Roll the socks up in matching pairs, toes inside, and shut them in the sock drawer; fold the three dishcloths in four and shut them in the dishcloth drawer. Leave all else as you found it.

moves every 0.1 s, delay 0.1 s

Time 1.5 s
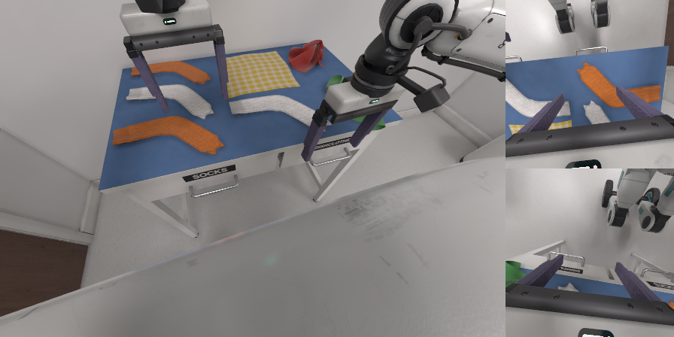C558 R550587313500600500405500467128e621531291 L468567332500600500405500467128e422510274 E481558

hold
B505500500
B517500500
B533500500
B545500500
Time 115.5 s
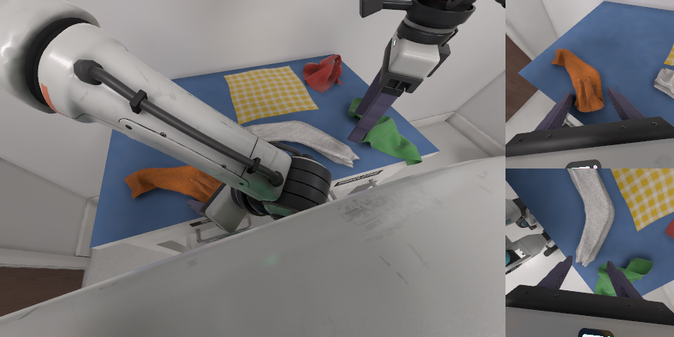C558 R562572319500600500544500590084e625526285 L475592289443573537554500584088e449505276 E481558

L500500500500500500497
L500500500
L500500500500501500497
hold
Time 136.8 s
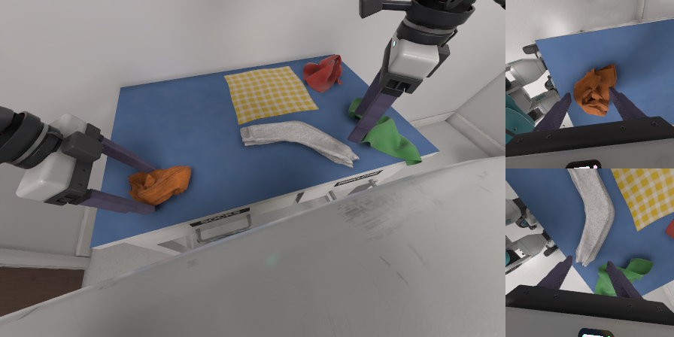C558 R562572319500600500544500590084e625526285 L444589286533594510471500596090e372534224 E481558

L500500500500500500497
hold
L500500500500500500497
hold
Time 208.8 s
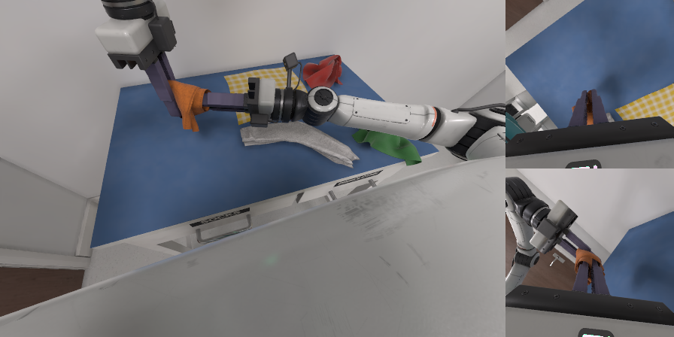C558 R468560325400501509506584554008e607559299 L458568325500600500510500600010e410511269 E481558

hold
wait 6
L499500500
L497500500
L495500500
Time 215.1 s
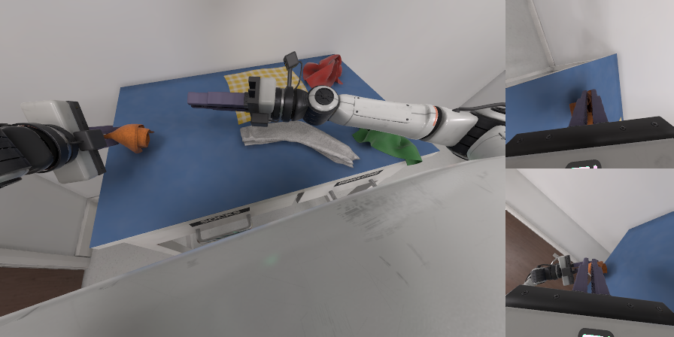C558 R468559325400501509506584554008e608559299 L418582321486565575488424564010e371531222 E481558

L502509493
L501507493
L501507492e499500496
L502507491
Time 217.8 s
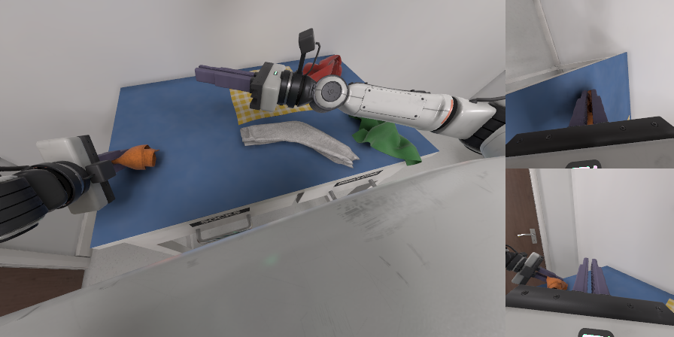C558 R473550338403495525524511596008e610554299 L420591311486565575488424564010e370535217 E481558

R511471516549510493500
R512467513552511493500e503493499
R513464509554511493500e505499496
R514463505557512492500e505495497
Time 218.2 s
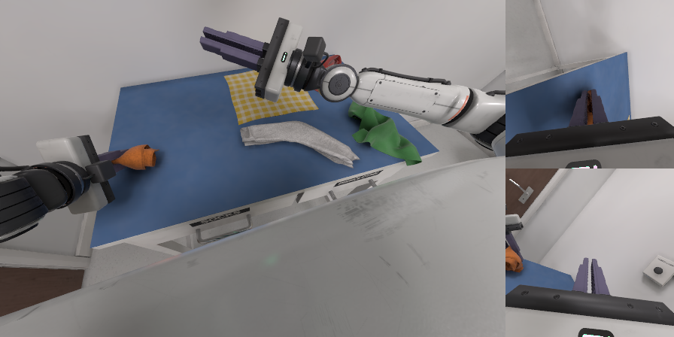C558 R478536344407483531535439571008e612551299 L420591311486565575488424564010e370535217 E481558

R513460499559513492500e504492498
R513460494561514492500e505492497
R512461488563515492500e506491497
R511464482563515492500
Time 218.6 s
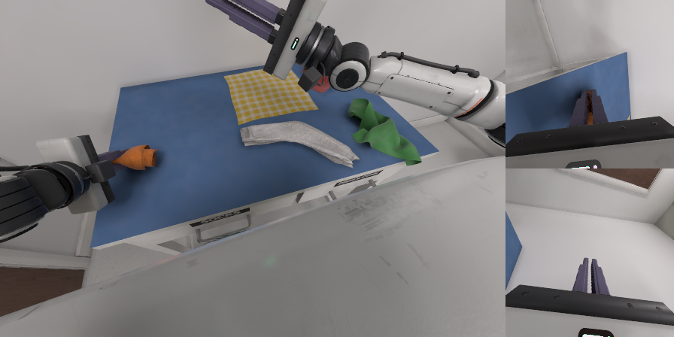C558 R484519343410466527531406484008e614548297 L420591311486565575488424564010e370535217 E481558

R510469477564516492500
R508474472565516493500
R507481469566515494500
R506488468566514494500
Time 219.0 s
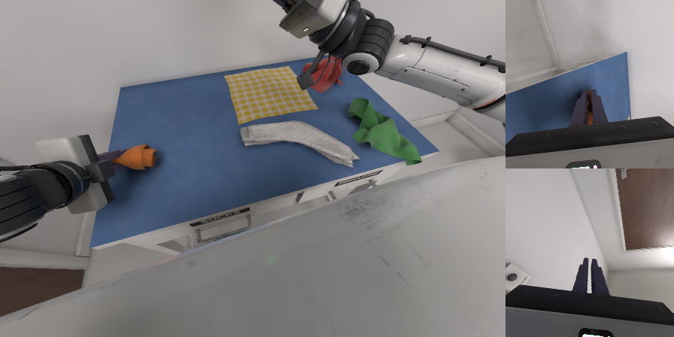C558 R488505332410457509508464407008e617545295 L420591311486565575488424564010e370535217 E481558

R505496468565513494500
R504503469564512495500e506488495
R503510472563511496500
R503516476562509496500
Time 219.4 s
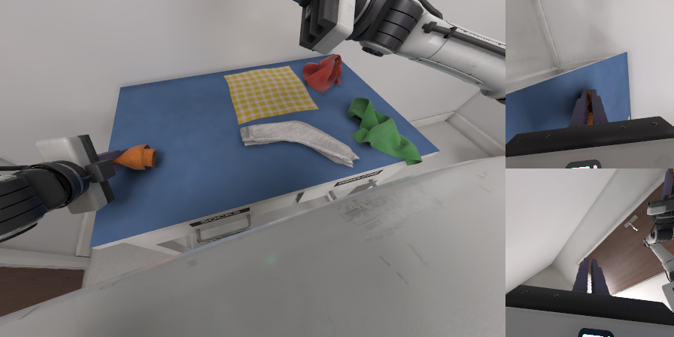C558 R491504318406467488489560421008e619540293 L420591311486565575488424564010e370534217 E481558

R504521481560507495500
R505525487558505494500
R505528492556504494500
R506529498552502494500
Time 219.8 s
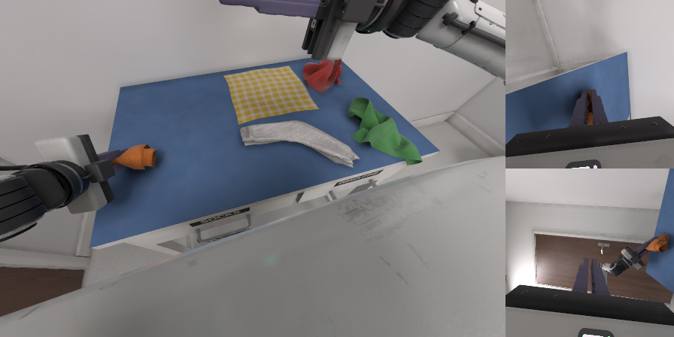C558 R492513311403488478489599491008e622538291 L420590311486565575488424564010e370534217 E481558

R508529503549501493500
R510527508546500493500e504493495
R511525510542499492500e503493495
R511523513538498491500e504495496
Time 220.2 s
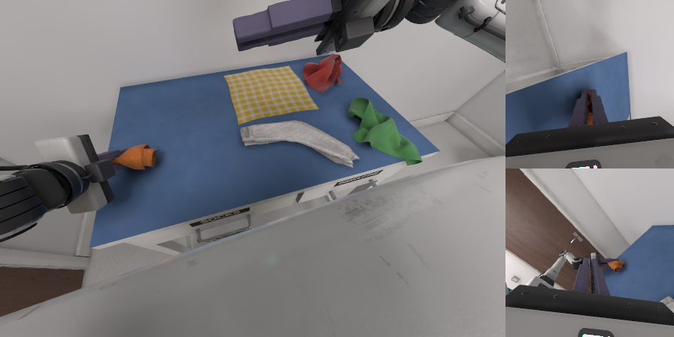C558 R496527313403517482499572570008e624536288 L420591311486565575488424564010e370535217 E481558

R511521514534498491500
R511518515530498492500
R511515514525498493500
R511512514521498493500
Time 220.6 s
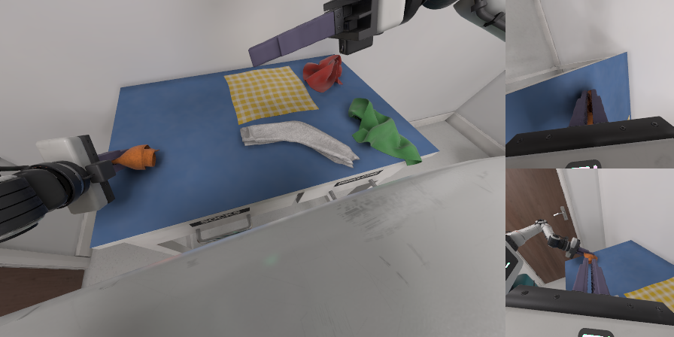C558 R501536319407536492503528596008e625534286 L420591311486565575488424564010e370535217 E481558

R509509512518498494500
R507507509514499495500
R505505506509500496500
R503503504505500498500
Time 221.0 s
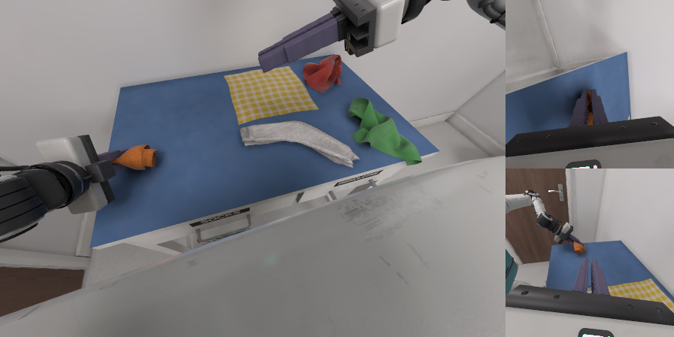C558 R505540324410544500502503600008e626534285 L420591311486565575488424564010e370535217 E481558

hold
hold
R500500500500500500500 L500499500501500500513
L499497501501500500521
L499497503
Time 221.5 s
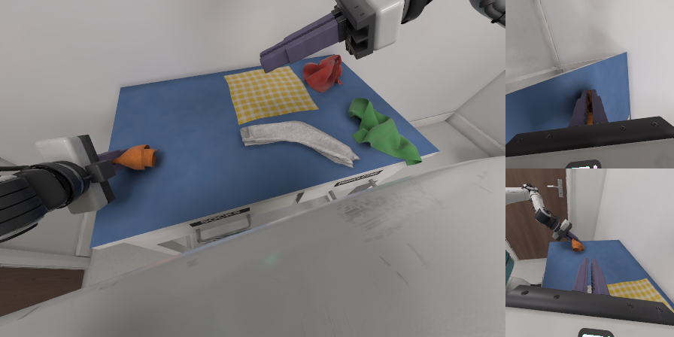C558 R506540325411545502502500600008e626534285 L420591311486564575488424563010e370535217 E481558

L499496504500500500528
L500496503
L500498502500500500508
L499497503
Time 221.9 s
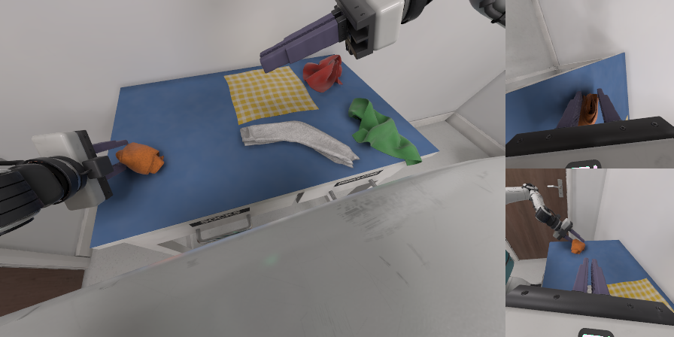C558 R506540325411545502502500600008e626534285 L420589312486564575488424563038e370534217 E481558

L499498502
hold
L500498501
L500499501
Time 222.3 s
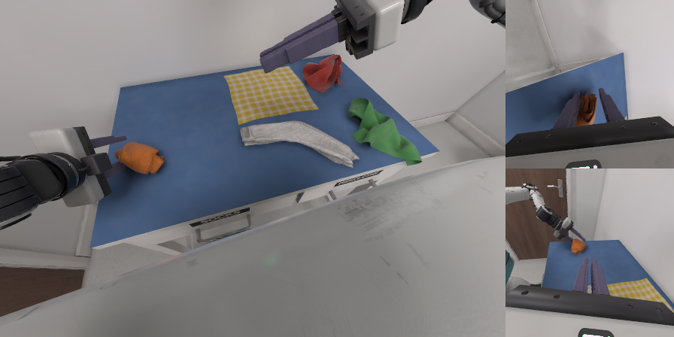C558 R506540325411545502502500600008e626534285 L420588313486564575488423563046e370533218 E481558

hold
hold
hold
L498500499
L496500498
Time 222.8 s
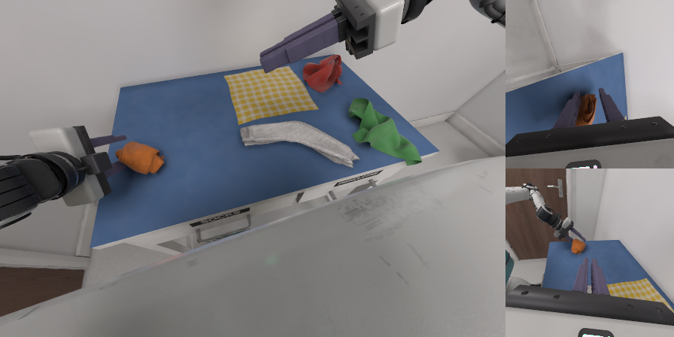C558 R506540325411545502502500600008e626534285 L420587314486564575488423563046e370533218 E481558

L495500498
L495500498
L494500497
L493500497
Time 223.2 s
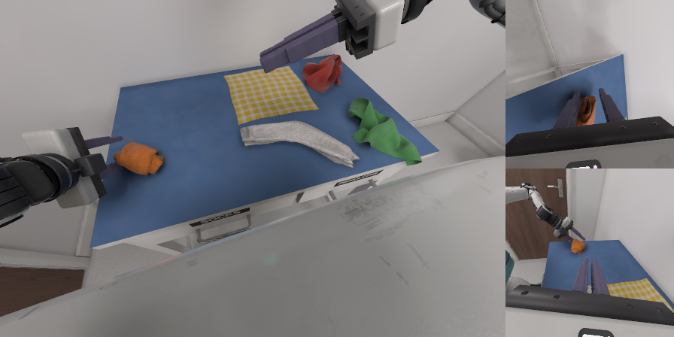C558 R506540325411545502502500600008e626534285 L417587313486564575488423563046e370533215 E481558

L493500497
L493500497
L493500497
L493500497
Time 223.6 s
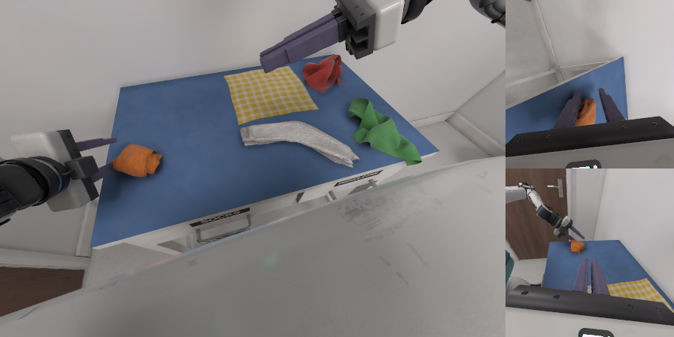C558 R506540325411545502502500600008e626534285 L414587311486564576488423563046e369533211 E481558

L494500498
L494500498
L495500498
L497500499
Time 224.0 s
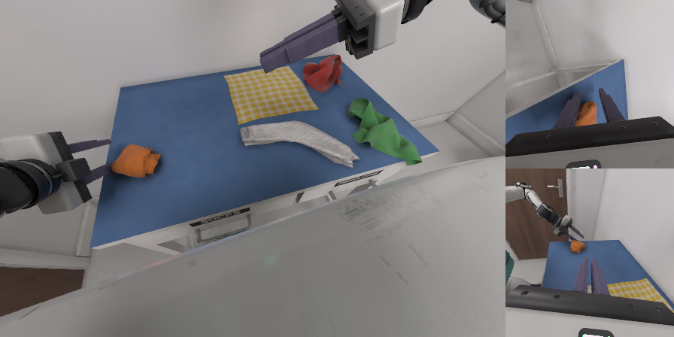C558 R506540325411545502502500600008e626534285 L411587310486564575488423563046e369534207 E481558

hold
L499500500
hold
hold
L496498499
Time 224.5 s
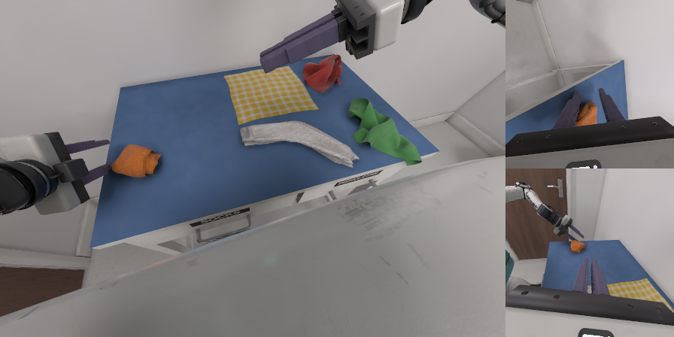C558 R506540325411545502502500600008e626534285 L411587310486564575488423563046e369534205 E481558

L492495498
L491493498
L493491498499500500505
L496485499499500499500
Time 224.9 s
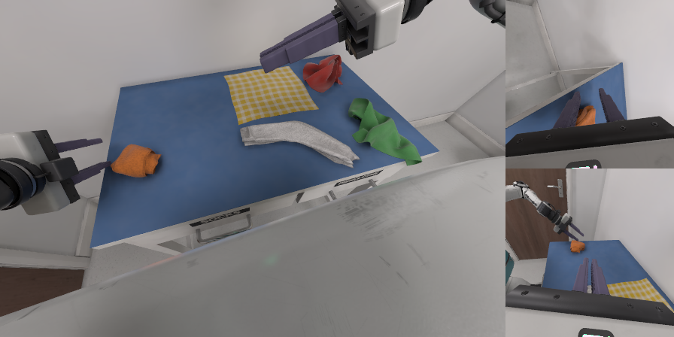C558 R506540325411545502502500600008e626534285 L408585309486564575488423563046e369533202 E481558

L500478500499501498510
L503472499497501497500
L504468499496501495504
L506471499496502494500
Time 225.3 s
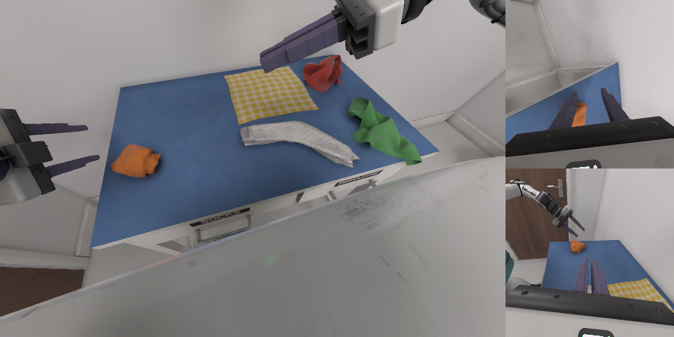C558 R506540325411545502502500600008e626534285 L408576309488566574486425565056e369531200 E481558

L508477499496503494504e501490502
L512485500496503493500e501490505
L517492501495502493504
L524495504495502493500
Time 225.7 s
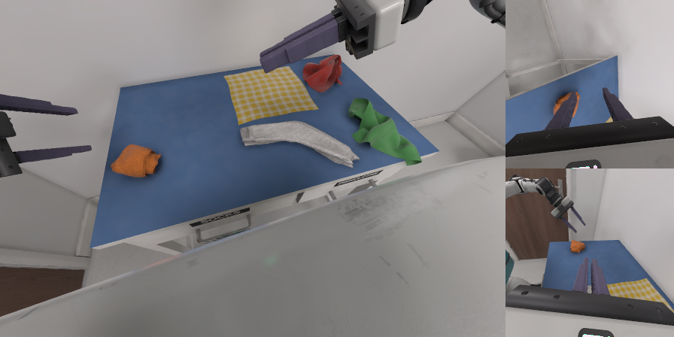C558 R506540325411545502502500600008e626534285 L413565309499572569481432571068e369526201 E481558

L530496506495503492504
L536496508494503491500
L541497509494503491504
L545498510494504491500e508488535
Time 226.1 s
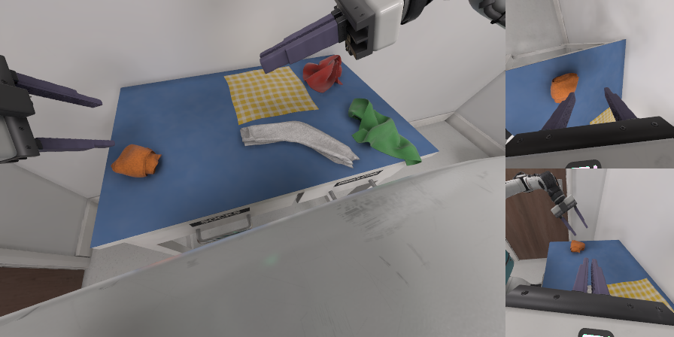C558 R506541325411545502502500600008e626534285 L427564312512578562476442578076e370523212 E481558

L546497510494504491504e510488535
L546497511494503491500e511492535
L545499511494503490504e514493534
L541499510494504490500
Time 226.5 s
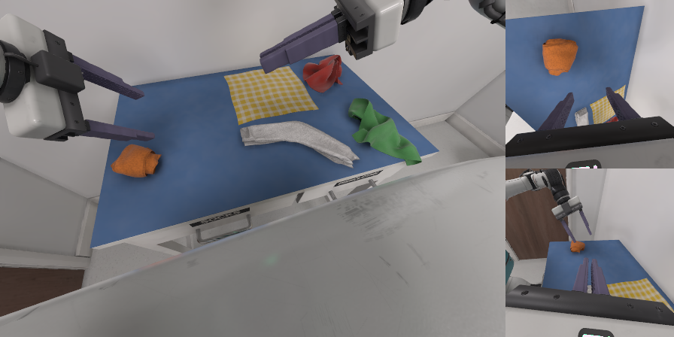C558 R506540325411545502502500600008e626534285 L448562316526581553473453584084e374518228 E481558

L538499509494504491500
L535502509494503490500
L534504509494503489500
L533506509493504489500
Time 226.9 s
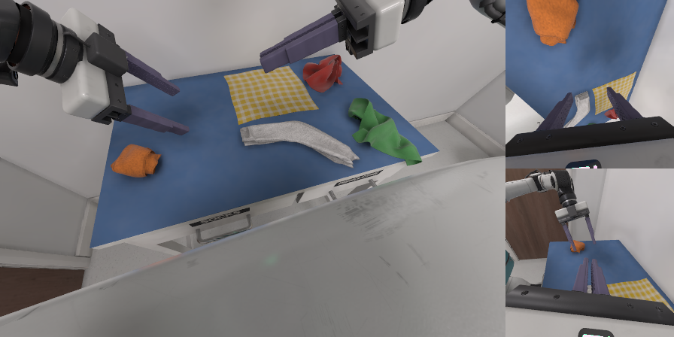C558 R506540325411545502502500600008e626534285 L464563321540581543471466590084e380517241 E481558

L533509509493504489500
L533512510493504488500e513515521
L532514509493504488500e513518520
L531516508493504489500e514520519
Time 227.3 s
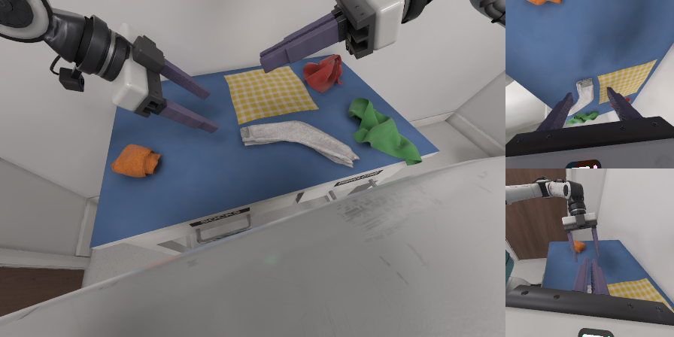C558 R506540325411545502502500600008e626534285 L478566324555577532472480594084e386523251 E481558

L529517508493504489500
L526517508494503491500
L523516507496502492500
L520516505497502494500
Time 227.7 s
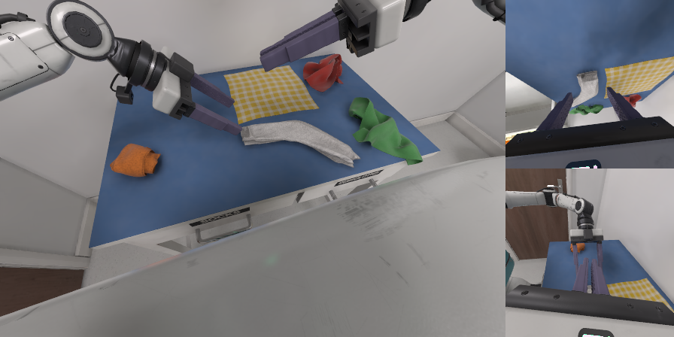C558 R506540325411545502502500600008e626534285 L492574328569570520476496597084e393532260 E481558

L516516504498501497500
L512516503
L509516502
L508516502500500499500e505506503
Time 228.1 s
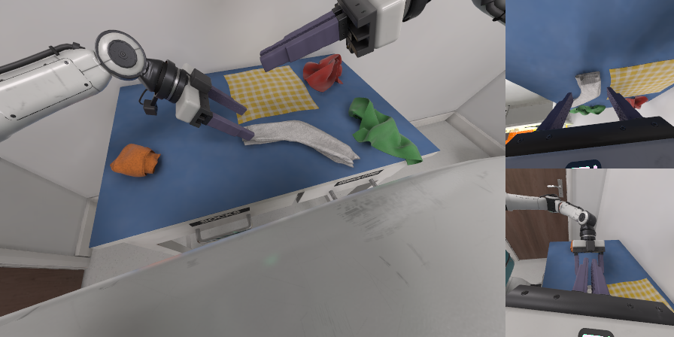C558 R506540325411545502502500600008e626534285 L498581330572567517478500597084e398539264 E481558

L507516502
L505513501
L504510500
L502505501
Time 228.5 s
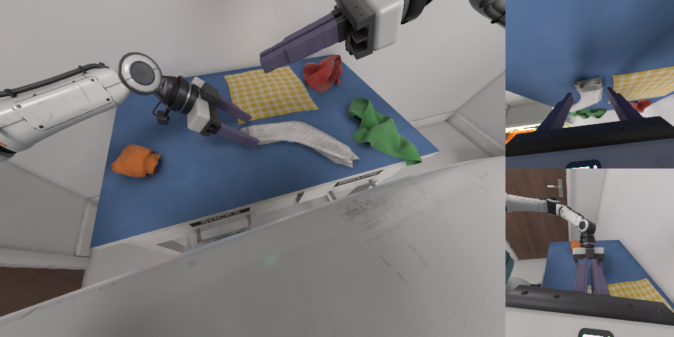C558 R506540325411545502502500600008e626534285 L501588331573566516478500597084e400542265 E481558

L500502501
hold
hold
L500502500
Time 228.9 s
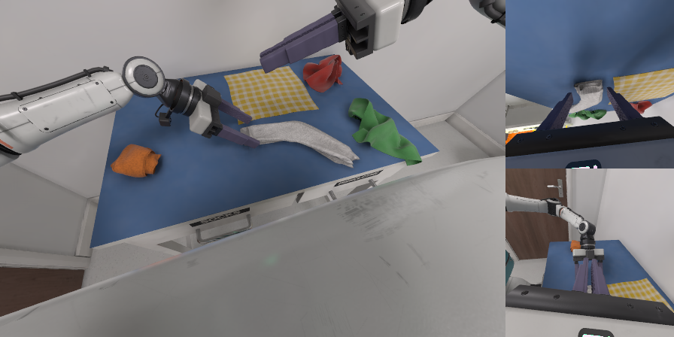C558 R506540325411545502502500600008e626534285 L502589331573566517478500597084e401543265 E481558

L500506500
L500507500
L500506500
hold
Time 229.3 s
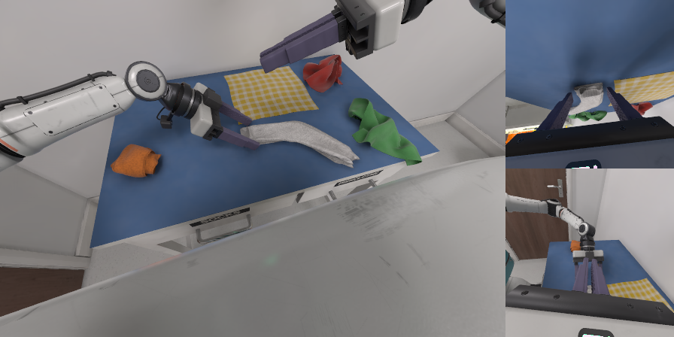C558 R506540325411545502502500600008e626534285 L502592331573566517478500597084e401544265 E481558

hold
L500500500500500500497
hold
hold
hold
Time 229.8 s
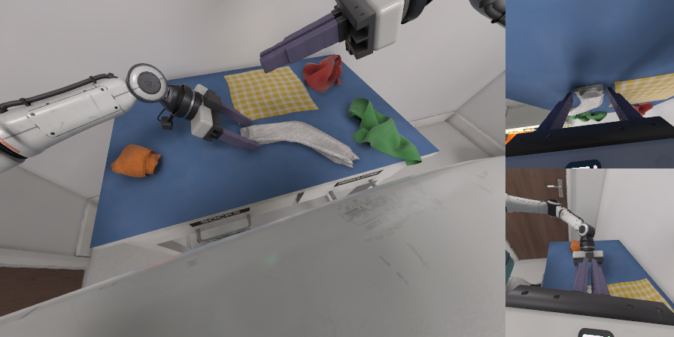C558 R506540325411545502502500600008e626534285 L502592331573566517478500597081e401545265 E481558

L500500500500500500497
hold
L500500500500500500497
hold
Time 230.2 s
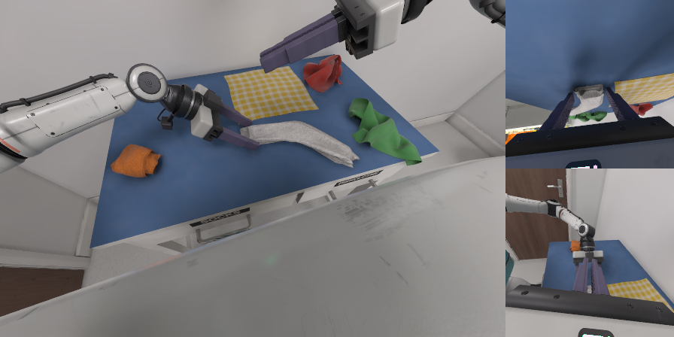C558 R506540325411545502502500600008e626534285 L502592331573566517478500597075e401545265 E481558

L500500500500500500497
hold
L500500500500500500497
hold
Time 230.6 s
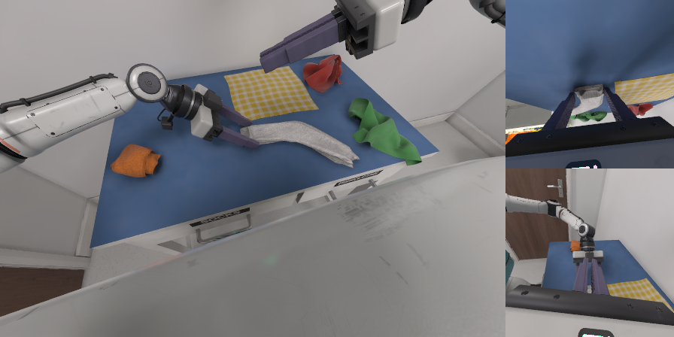C558 R506540325411545502502500600008e626534285 L502592331573566517478500597069e401545265 E481558

L500500500500500500497
hold
L500500500500500500497
hold
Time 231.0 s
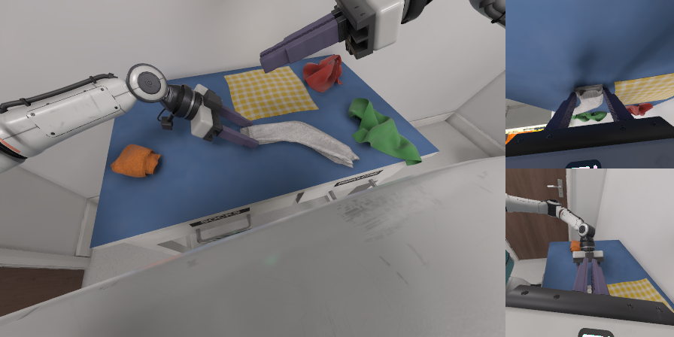C558 R506540325411545502502500600008e626534285 L502592331573566517478500597063e401545265 E481558

hold
hold
L500500500500500500497
hold
L500500500500500500497
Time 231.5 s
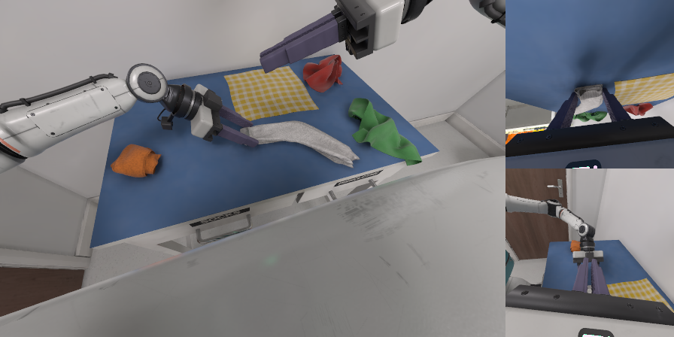C558 R506540325411545502502500600008e626534285 L502592331573566517478500597060e401545265 E481558

hold
L500500500500500500497
hold
L500500500500500500497
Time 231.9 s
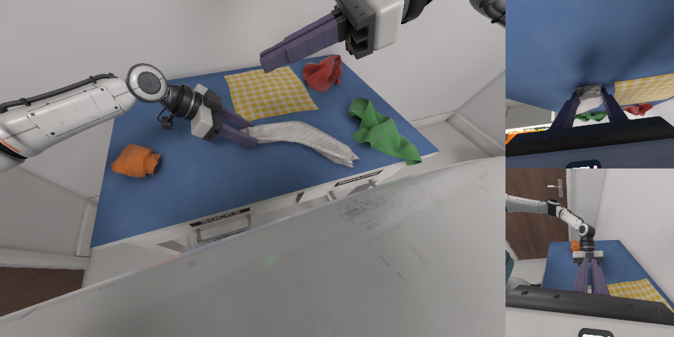C558 R506540325411545502502500600008e626534285 L502592331573566517478500597054e401545265 E481558

hold
L500500500500500500497
hold
L500500500500500500497
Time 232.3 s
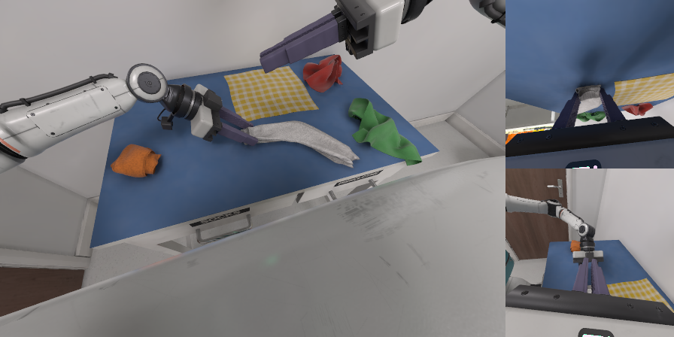C558 R506540325411545502502500600008e626534285 L502592331573566517478500597048e401545265 E481558

hold
L500500500500500500497
hold
hold
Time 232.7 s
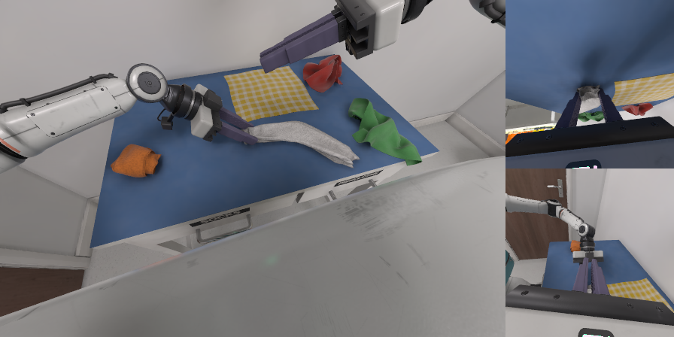C558 R506540325411545502502500600008e626534285 L502592331573566517478500597042e401545265 E481558

hold
L500500500500500500497
hold
L500500500500500500497
hold
